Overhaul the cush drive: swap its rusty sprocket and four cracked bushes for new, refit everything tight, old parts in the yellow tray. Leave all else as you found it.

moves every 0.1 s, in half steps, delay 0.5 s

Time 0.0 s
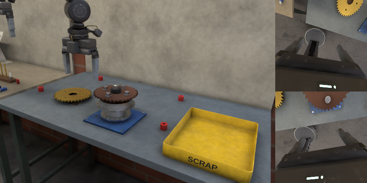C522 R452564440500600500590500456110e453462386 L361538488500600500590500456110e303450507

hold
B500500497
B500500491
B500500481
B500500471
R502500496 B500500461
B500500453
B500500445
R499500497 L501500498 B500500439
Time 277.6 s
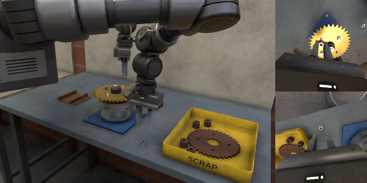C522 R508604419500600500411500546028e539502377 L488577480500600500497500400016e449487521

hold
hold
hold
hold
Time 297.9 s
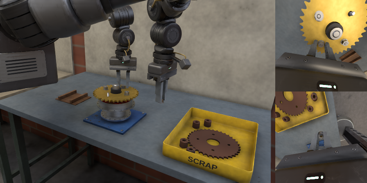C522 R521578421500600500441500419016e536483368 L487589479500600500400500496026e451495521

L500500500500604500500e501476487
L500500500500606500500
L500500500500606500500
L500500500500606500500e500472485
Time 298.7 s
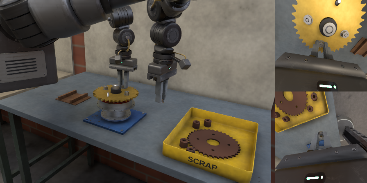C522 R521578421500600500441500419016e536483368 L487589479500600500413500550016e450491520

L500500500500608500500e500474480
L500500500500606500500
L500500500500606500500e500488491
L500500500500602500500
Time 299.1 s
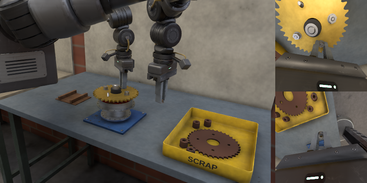C522 R521578421500600500441500419016e536483367 L487589479500600500472500596016e450486517

L500500500500584500500
L500500500500562500500e501504503
L500500500500550500500e500512511
L500500500500548500500
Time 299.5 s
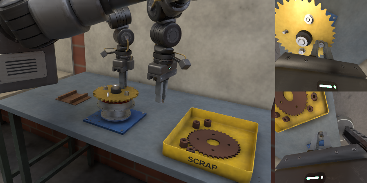C522 R521578421500600500441500419016e536484367 L487589479500600500547500588016e450481513

L500500500500548500500
L500500500500546500500
L500500500500530500500
hold
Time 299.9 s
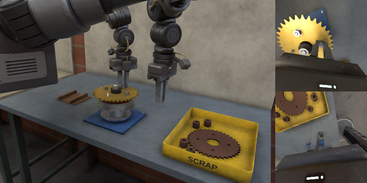C522 R521578421500600500441500419016e536483367 L487589479500600500589500545016e450480512

hold
L500500500500502500512
hold
hold
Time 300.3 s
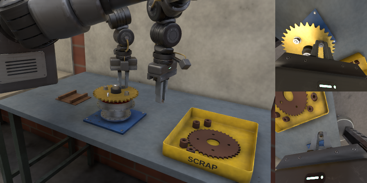C522 R521578421500600500441500419016e536484367 L487589479500600500599500514016e450480512

hold
hold
hold
R478498516500482500500 L498466499
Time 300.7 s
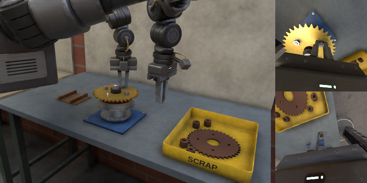C522 R521578421500600500441500419016e536484367 L487589479500600500600500509016e450480512

R452498536500462500500 L494438504500500500507
R425496557500440500500 L472434529
R408494571500424500500e484482611 L443454560500500500517
R398496578500416500500e474480624 L424476583
R398496578500416500500e465484624 L414496591499500502510
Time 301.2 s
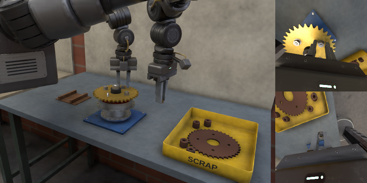C522 R521578421500600500441500419016e536484367 L487589479500600500600500509028e450480512

R400496574500418500500e458490621 L411506592499500502500
R403496571502418501500e448492617 L411504592500500500510e417510599
R415498563502430501500e450494598 L412504590e409520598
R429498552500442500500 L413506588499500502505e404530593
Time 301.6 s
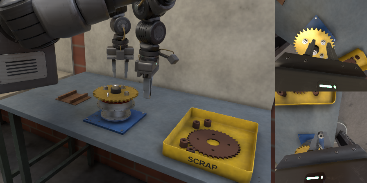C522 R508578431500600500477500403016e534481384 L482577485500600501600500508045e443470518

R448498538500458500500 L428504575e416526572
R467498525500472500500 L447502555e433524553
R484498512499484502500 L473502527e464516528
R494500504501492503500 L492500508
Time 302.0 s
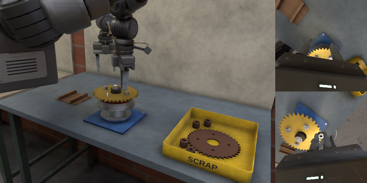C522 R487577447500600500537500407016e526478410 L464577504501600500600499508065e428469537

R497500501502496501500
hold
hold
L497500501
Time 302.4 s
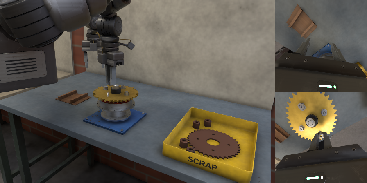C522 R475577457501600500565499424016e518478423 L449578520500600499600500508070e410474554

hold
hold
hold
hold
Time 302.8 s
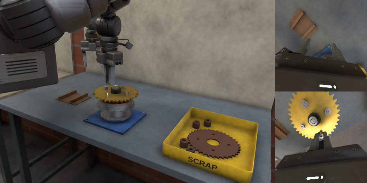C522 R474577457500600500568500427016e517478424 L448578521500600500600500508070e408475555

hold
hold
R499502497
R495506496
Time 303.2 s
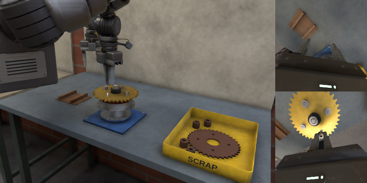C522 R474577457500600500568500427016e517478424 L448578522500600500600500508070e408475555

R493508495
R493508495
R495510496
R497510497
R498510499
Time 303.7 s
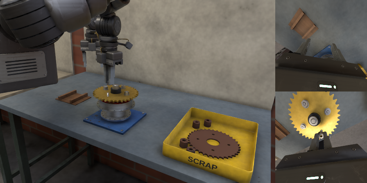C522 R474577457500600500568500427016e517478424 L448578522500600500600500508070e408475555

R498510499
R498512499
R500512500
R500510500
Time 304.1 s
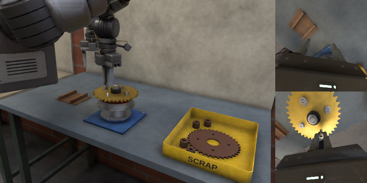C522 R473579456500600500568500427016e517479425 L448578522500600500600500508070e408475555

R500510500
R500512500
R500512500
R500510500
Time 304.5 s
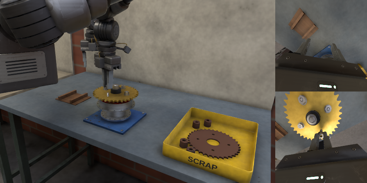C522 R473581456500600500568500427016e517481426 L448578521500600500600500508070e408475555

R500510500
R500510500
R500512500
R501512498
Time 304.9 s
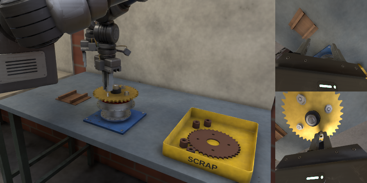C522 R473583456500600500568500427016e517483427 L448578521500600500600500508070e408475555

R501510498
R500506500
hold
hold
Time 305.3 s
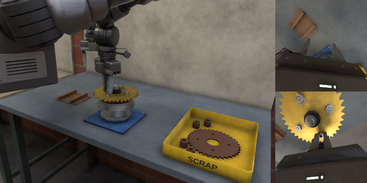C522 R473586456500600500568500427016e518485428 L448578521500600500600500508070e408475555

R500500500500548500500
R499500502500596500500
R499502502500618500500e499502502
R499502502500620500500 L500500500
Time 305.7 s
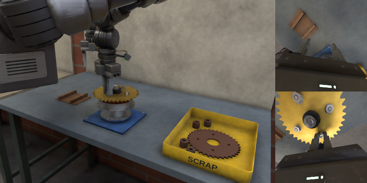C522 R473588456500600500568500427016e518487429 L448578521500600500600500508070e408475555

R499502502500620500500
R499502502500620500500
R499500502500618500500
R499500502500618500500e503502499
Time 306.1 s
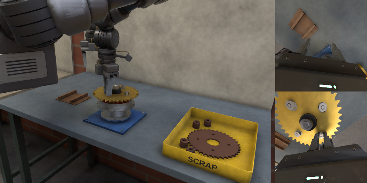C522 R473588456500600500541500409016e518488429 L448578521500600500600500508070e408475555

R501500503501620498500
R501500503501620498500
R501500503501620498500e502504501
R501500503501620498500
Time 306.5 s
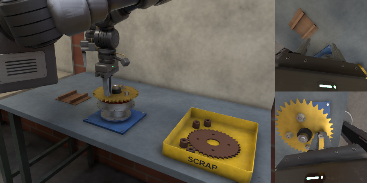C522 R473588456500600500457500410016e518489429 L448578521500600500600500508070e408475555

R502500501501620498500
R502500501501620498500e503504499
R502500501501620498500
R502500501501620498500
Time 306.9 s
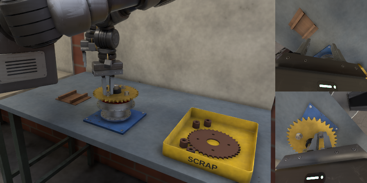C522 R473588456500600500404500474016e519490428 L448578521500600500600500508070e408475555

R502502501501620498500e499502502
R502502501501620498500
R502502501501620498500
R502502501500622500500
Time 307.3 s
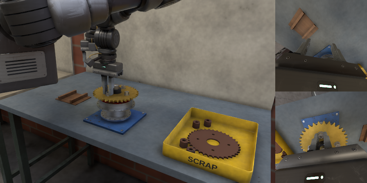C522 R473588456500600500417500556016e519491428 L448578521500600500600500508070e408475555

R502500501500620500500e500502500
R502500501501618498500
R500500500500618500500
R500500500500620500500
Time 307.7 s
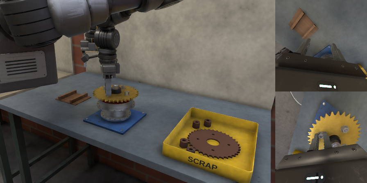C522 R473588456500600500489500599016e520492428 L448578521500600500600500508070e408475555

R500500500500620500500e500502500
R500502500500612500510
R500500500500572500500
R500500500500528500500
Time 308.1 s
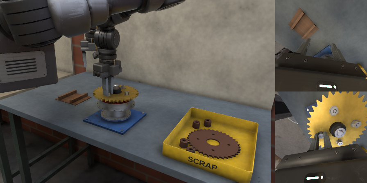C522 R473588456500600500569500573016e520493428 L448578521500600500600500508070e408475555

hold
R501502498500492500500
R500500500500450500500
R499500502500406500500
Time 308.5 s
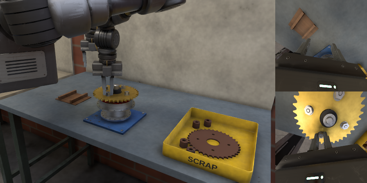C522 R473588456500600500600500497016e520494428 L448578521500600500600500508070e408475555

R499500502500384500500e494490504
R500500500500382500500
R500498500500380500500
R498500499500378500500
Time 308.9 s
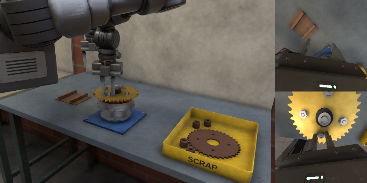C522 R473588456500600500599500486026e521495428 L448578522500600500600500508070e408475555

R500500500500378500500e497492501
R500500500500380500500
R500500500500380500500
R498500499500378500500
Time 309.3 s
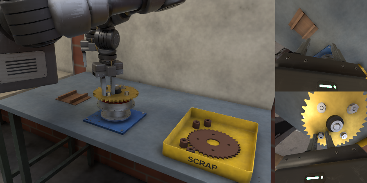C522 R473588456500600500582500557026e520493428 L448578522500600500600500508070e408475555

R500500500500378500500e497492501
R500500500500378500500
R500498500500380500500
R500498500500380500500
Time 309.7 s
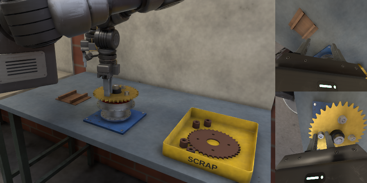C522 R473588456500600500509500600026e520492428 L448578522500600500600500508070e408475555

R500500500500378500500e497492501
R501500498500380500500
R500500500500380500500
R500500500500380500500
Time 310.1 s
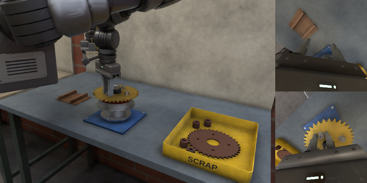C522 R473588456500600500429500570026e519491428 L448578522500600500600500508070e408475555

R500500500500380500500e495492502
R500500500500378500500
R500500500498380499500
R498500499500380500500
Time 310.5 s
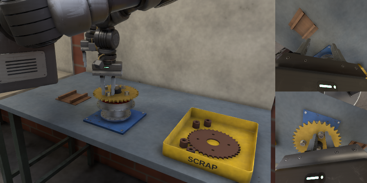C522 R473588456500600500400500491026e519490428 L448578522500600500600500508070e408475555

R500500500499378502500e498492499
R500500500499388502474
R500498500500428500500
R501500498500472500500
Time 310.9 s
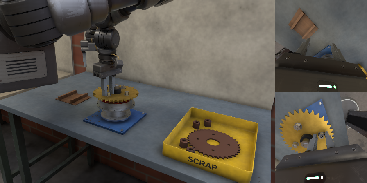C522 R473588456500600500443500418026e518489429 L448578522500600500600500508070e408475555

R500500500
R500500500500500500500
hold
hold
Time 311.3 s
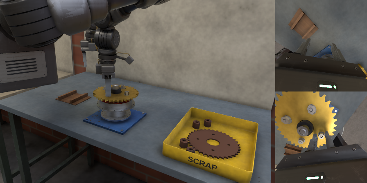C522 R473588456500600500524500403025e518488429 L448578522500600500600500508070e408475555

R500500500500548500500
R500500500500598500500
R500500500500618500500
R500500500501620498500e499500502
R500500500501620498500
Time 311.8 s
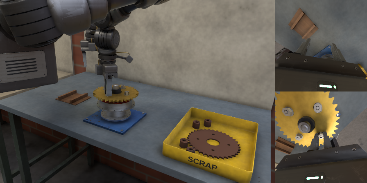C522 R473588456500600500536500407016e518488429 L448578522500600500600500508070e409475555

R500500500500622500500
R500500500500622500500
R500500500500622500500e500500500
R500500500500622500500
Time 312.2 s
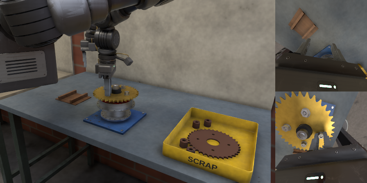C522 R473588456500600500482500402016e519489428 L448578522500600500600500508070e408475555

R500500500501622498500
R500500500500622500500
R500500500500622500500
R500500500501620498500e499500502
